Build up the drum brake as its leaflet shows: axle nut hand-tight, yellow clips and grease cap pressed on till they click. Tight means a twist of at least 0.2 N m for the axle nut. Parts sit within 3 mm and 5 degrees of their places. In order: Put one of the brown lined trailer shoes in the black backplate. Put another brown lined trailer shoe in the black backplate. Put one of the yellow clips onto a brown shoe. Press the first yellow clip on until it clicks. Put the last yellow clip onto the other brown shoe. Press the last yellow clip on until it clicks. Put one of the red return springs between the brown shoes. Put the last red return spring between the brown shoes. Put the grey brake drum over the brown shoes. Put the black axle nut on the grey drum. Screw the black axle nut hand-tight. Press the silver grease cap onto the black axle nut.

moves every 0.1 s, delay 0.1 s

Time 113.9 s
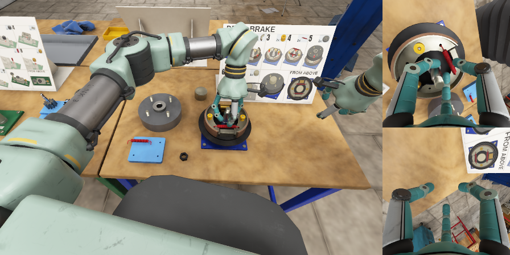C554 R606596342517591538578464551055t500464646i531518647m469518647e634531261 L529611342499594465505466406029t500523647i518488646m480488647e464552336 E513554

hold
hold
hold
hold
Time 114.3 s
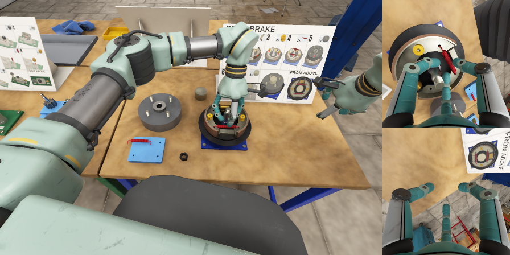C554 R606596342517591538578464551055t500464646i531518647m469518647e634531261 L529611342499594466503466406030t500523647i519488646m480488647e464552336 E513554

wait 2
L499503498
L499508497
L499510497
L499507498
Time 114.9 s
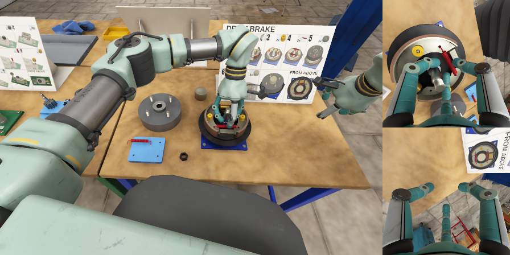C554 R606596342517591538578464551055t500464646i531518647m469518647e634531261 L529613342499594466503466406030t500523647i519488646m480488647e464554336 E513554

L499503501
L499500503
L499500503
L499500503
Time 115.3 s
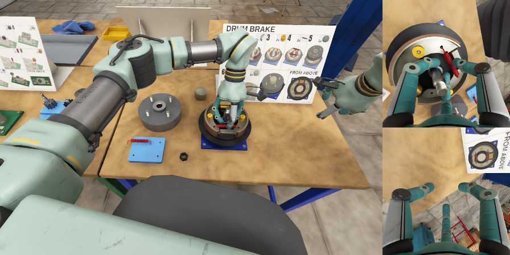C554 R606596342517591538578464551055t500464646i531518647m469518647e634531261 L529614343499594466503466406030t500523647i519488646m480488647e464554336 E513554

hold
L498500500
hold
hold
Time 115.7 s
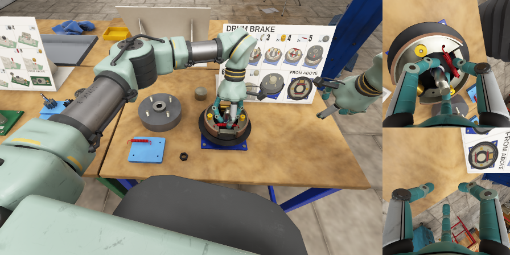C554 R606596342517591538578464551055t500464646i531518647m469518647e634531261 L529615343499594466503466406030t500523647i519488646m480488647e465554336 E513554

hold
L499498499t500502500i502499500m498499500
L499498499500499501500
L499497499500496502500
L499497499500492503500i501500500e505503499
L498497499500487504500
